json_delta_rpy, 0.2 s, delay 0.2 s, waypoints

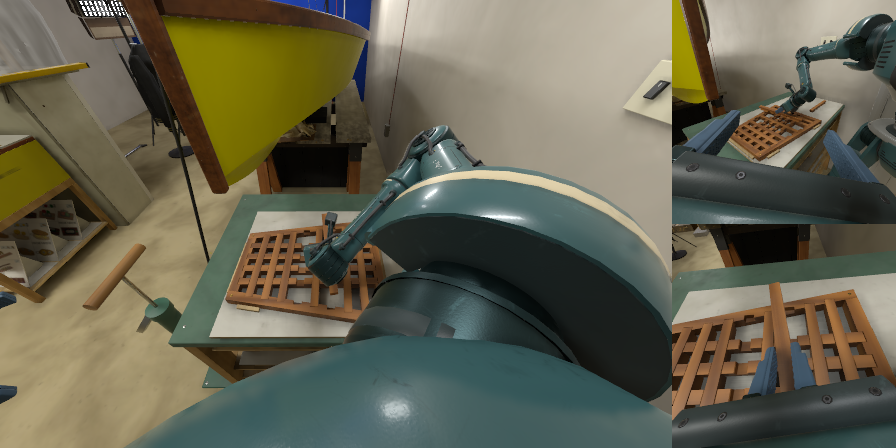R 349 -388 91, 50 -60 -62, -72 -69 10, 19. L 446 97 294, -25 -97 -7, -94 26 -21, 110. Base. Head -53 43. Camera 79 -66 572, 44 -58 -69, -80 -60 0

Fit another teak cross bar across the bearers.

{"right": {"position": {"x": -17.6, "y": 6.8, "z": -18.0}, "rotation": {"roll": -0.3, "pitch": 0.3, "yaw": -5.5}, "grip": 0.00}, "left": {"position": {"x": -0.4, "y": 0.1, "z": -0.2}}, "base": {"forward": 0.3, "left": 0.0, "turn_left": 0.0}, "head": {"pan": 0.4, "tilt": 0.0}}
